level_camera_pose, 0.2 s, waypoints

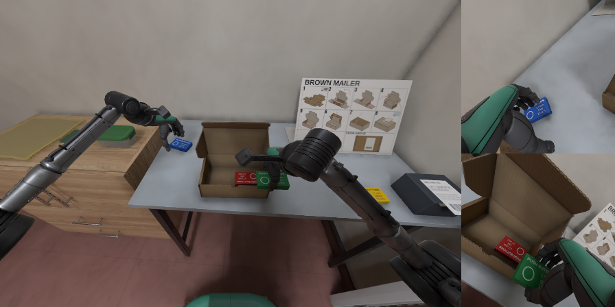R 113 355 274, 1 100 1, 2 -1 100, 49, tips 15 14 124, 21 78 126, 4 78 125, -12 78 122, -28 74 109. L -215 371 463, 8 100 -3, -30 0 -96, 74, tips 15 -2 124, 21 -92 126, 4 -92 125, -13 -92 121, -27 -90 109. Base. Head 0 34. Camera 470, 0 69 72, 100 0 0
R528589318501600501502499600049t500500500i500500500m500500500r500500500l500500500 L446593366508600497470500404074t500500500i500500500m500500500r500500500l500500500 B500500500 E500500

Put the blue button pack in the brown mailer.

R515589320500600501502499600034t500512499i500493499m500497499r500498500l500501500 L446596377504600499466500406074l499497499
